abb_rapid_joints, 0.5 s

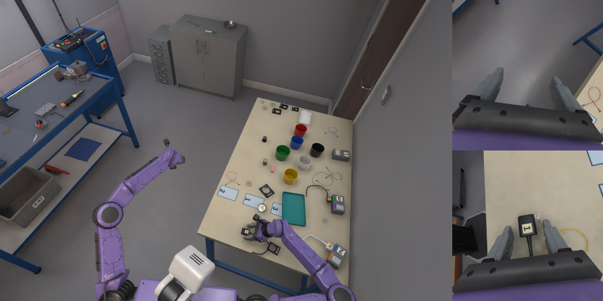R joints 129 80 40 122 104 57 -67, 441 -221 19, 15 61 -78, 97 -24 0, 56. L joints 127 21 50 66 85 75 32, 709 202 195, 51 14 -85, 26 -97 0, 88. Torso joints 595. Base. Camera -37 -113 1229, 64 4 -77, 10 -99 3
T_ROB_R: MoveAbsJ [129.2,80.5,40.0,121.7,104.5,57.1,-67.4], vmax, fine, tool0;
T_ROB_R: g_MoveTo 56.4;
T_ROB_L: MoveAbsJ [127.0,20.8,50.0,66.3,85.1,74.7,32.4], vmax, fine, tool0;
T_ROB_L: g_MoveTo 88.0;
Set_torso [595.4];
Set_base [0.0,0.0,0.0];

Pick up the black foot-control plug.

T_ROB_R: MoveAbsJ [129.2,80.5,40.0,121.7,104.7,57.2,-67.4], vmax, fine, tool0;
T_ROB_R: g_MoveTo 21.2;
